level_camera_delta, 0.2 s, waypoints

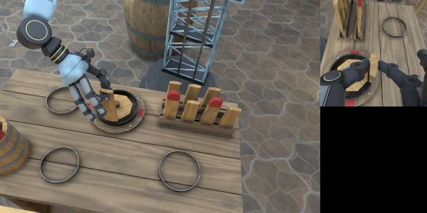R -144 660 524, 68 71 -18, -19 -7 -98, 9, tips 0 -17 175, 30 95 176, 0 15 177, -30 94 176. Base. Camera 1630, 6 81 58, 100 -7 0

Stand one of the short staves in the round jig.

R505508505499498502491t500519492m500471485r500500500 B500500500
